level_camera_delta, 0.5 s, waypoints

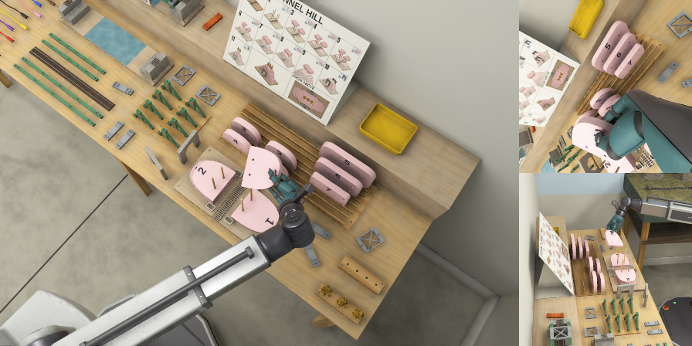R 45 1163 441, -59 22 77, 56 81 20, 10, tips 16 33 121, 21 58 122, 4 58 122, -12 60 119, -28 57 108. Base. Camera 1386, 0 93 36, 100 0 0

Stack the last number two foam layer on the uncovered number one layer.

R475506428489532556491t501514495i499491497m500497499r500500499l500500500 B500500500
